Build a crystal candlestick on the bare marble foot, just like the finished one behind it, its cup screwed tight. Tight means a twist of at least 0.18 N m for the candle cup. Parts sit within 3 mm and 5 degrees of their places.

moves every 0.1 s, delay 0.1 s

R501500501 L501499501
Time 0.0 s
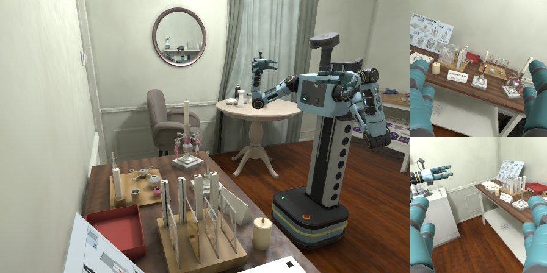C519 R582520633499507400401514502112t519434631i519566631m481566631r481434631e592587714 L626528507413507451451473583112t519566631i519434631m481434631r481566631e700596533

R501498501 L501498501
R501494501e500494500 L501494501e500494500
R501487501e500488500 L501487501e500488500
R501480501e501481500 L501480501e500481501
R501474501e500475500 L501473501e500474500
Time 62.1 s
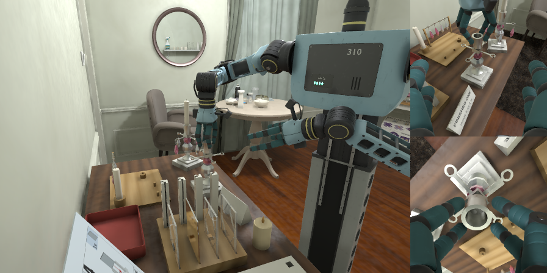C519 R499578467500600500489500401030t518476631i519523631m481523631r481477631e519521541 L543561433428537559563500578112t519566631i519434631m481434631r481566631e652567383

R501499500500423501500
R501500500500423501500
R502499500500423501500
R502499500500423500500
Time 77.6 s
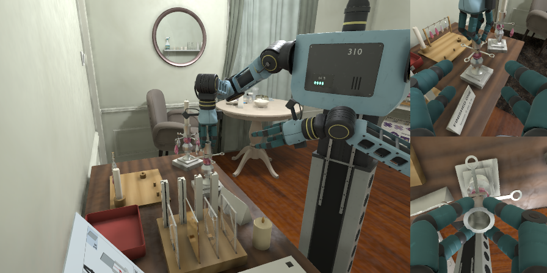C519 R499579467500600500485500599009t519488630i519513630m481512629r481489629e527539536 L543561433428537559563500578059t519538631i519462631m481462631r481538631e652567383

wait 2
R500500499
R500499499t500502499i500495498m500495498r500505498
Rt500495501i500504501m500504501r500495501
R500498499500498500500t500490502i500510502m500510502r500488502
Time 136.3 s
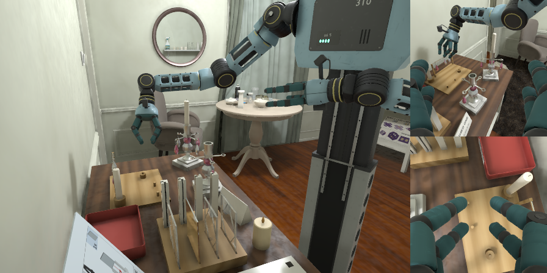C519 R441574463499582443400497497026t519479631i519521631m481521631r481479631e517520509 L552528431425518563564500576112t519566631i519434631m481434631r481566631e667530377

R471495519494555501500
R472495520495555502500
R472495520495555503500
R472494520495555503500
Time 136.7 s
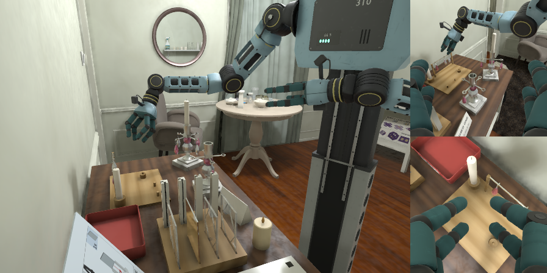C519 R432573469469579447413499549026t519479631i519521631m481521631r481479631e523525511 L552528430425518563564500576112t519566631i519434631m481434631r481566631e667530377

R474494518496551504500
R477494516497546505500
R482495513499537505500
R487495509500527505500
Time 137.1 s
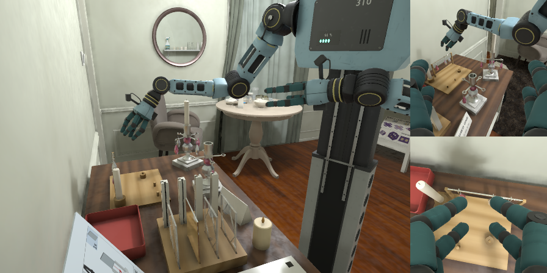C519 R423572475443576469453501588026t519479631i519521631m481521631r481479631e529530508 L552528430425518563564500577112t519566631i519434631m481434631r481566631e667530377

R493496505500516504500
hold
hold
R500497500501501501500
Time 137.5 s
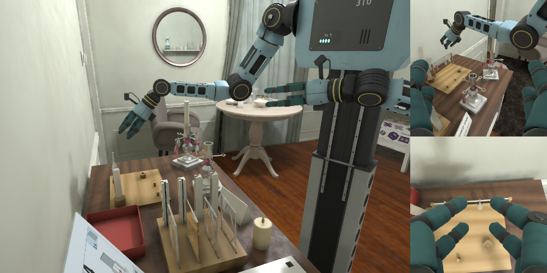C519 R420571477436574479470501595026t519479631i519521631m481521631r481479631e530532503 L552528430425517563564500577112t519566631i519434631m481434631r481566631e667530377

hold
hold
hold
R502500500 L501501500
R502506500e500506500 L501506500e500507501
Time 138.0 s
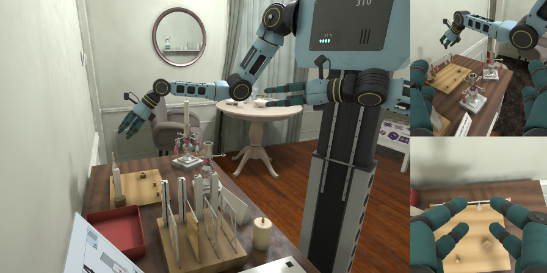C519 R419571477436574480471500596026t519479631i519521631m481521631r481479631e530532503 L552528430425518563564500577112t519566631i519434631m481434631r481566631e667530377

R502514500e500515500 L502514500e500515501
R501523500e499523500 L502523500e500523500
R501529500e499527500 L502530500e501527500
R501531500e499528499 L501532500e500528500
